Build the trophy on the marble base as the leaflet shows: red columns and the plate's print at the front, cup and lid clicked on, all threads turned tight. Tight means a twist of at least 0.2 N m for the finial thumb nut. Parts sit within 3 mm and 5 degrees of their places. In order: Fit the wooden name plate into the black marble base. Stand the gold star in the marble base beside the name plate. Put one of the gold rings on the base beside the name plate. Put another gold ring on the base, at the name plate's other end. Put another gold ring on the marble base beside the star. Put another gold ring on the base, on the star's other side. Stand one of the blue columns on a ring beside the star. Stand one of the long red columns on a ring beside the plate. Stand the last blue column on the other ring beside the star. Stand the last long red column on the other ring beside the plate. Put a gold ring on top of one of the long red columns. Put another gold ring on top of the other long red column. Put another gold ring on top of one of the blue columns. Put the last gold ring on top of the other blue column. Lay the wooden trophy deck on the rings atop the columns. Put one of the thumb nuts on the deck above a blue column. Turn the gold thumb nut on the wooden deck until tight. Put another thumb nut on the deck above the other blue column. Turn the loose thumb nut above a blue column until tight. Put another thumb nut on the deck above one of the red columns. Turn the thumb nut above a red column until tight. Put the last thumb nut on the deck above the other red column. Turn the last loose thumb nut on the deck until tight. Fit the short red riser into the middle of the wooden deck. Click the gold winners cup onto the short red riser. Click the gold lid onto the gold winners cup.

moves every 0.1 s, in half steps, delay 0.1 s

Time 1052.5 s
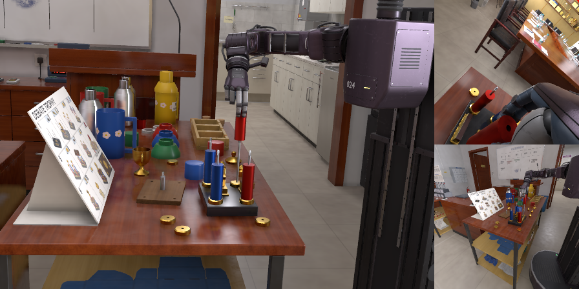C513 R517559601502600499498499400023t512520605i520555606m505555605r492536547l482535543e532515689

hold
hold
R502504498
R502510498
R502512498
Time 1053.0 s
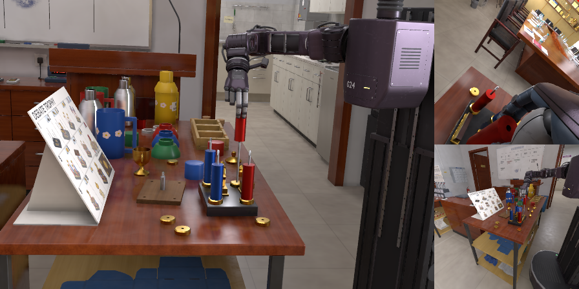C513 R517560601502600499498499400023t512520605i520555606m505555605r492536547l482535543e532515688

R500512498
hold
R502502498
hold
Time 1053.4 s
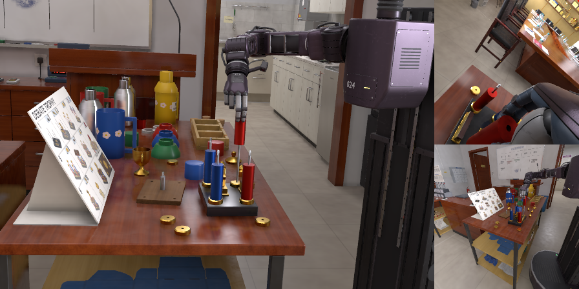C513 R517562601502600499498499400023t512520605i520555606m505555605r492536547l482535543e532516688

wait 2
R502524498
R502550498
R502560500
R500560500
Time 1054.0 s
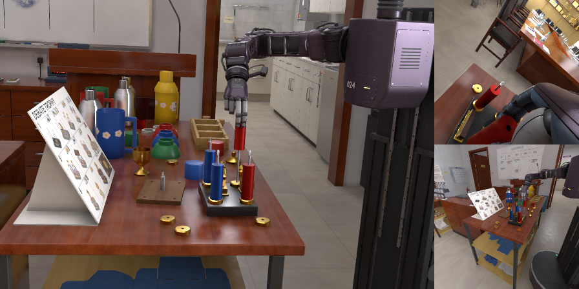C513 R517567601502600499498499400023t512520605i520555606m505555605r492536547l482535543e532517688

R502560500t501510498i500494499m500496499
R502560498t502511498
R502556498t502512497i499493498
R502552500t501511497i499494498
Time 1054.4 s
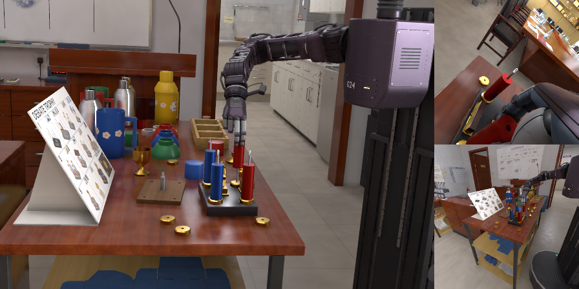C513 R517580601502600499498499400023t512520605i521555606m505555606r492536547l482535543e531522687

R502540500t501510498
R502526500t501507499i499495499m500497499e497502496
R502512498t500503500i500498500m500499500
R502504498t500499500i500501500m500501500
